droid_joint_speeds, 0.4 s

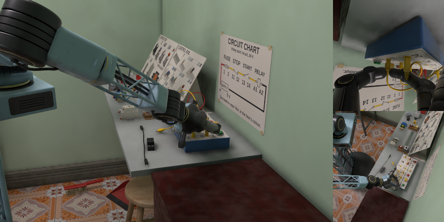R joints 102 74 61 118 -15 2 -168, 610 -395 77, 81 19 -55, -26 96 -5, 4, tips 0 -16 158, 30 126 156, 0 11 160, -30 126 155. Torso joints 568. Camera -226 -1225 565, 58 74 -34, 79 -62 0

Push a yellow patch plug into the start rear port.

[0.01, -0.02, 0.01, 0.01, 0.00, 0.01, 0.01, 1.00, 0.000, -0.025, 0.010, 0.000, 0.000, 0.000, 0.000, 0.040, 0.013, 0.000, -0.005, 0.002, 0.000]
